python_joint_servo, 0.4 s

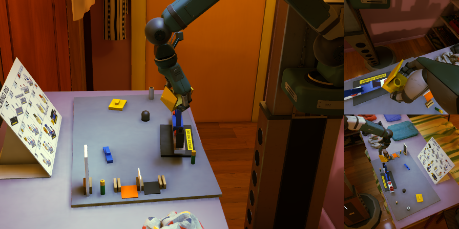R joints 87 36 93 67 -118, 46 -466 229, -53 -7 -85, 68 56 -47, 49, tips 14 15 124, 24 78 126, 6 79 125. Torso joints 715. Base. Camera 1408 -642 885, -88 11 -46, 10 99 4
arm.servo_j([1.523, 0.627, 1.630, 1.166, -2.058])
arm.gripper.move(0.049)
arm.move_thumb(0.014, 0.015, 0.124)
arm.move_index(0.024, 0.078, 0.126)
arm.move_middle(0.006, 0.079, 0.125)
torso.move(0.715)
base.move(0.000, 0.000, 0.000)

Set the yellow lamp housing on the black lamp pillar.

arm.servo_j([1.500, 0.708, 1.560, 1.350, -2.530])
arm.gripper.move(0.034)
arm.move_thumb(0.018, 0.050, 0.114)
arm.move_index(0.022, 0.059, 0.122)
arm.move_middle(0.006, 0.061, 0.120)
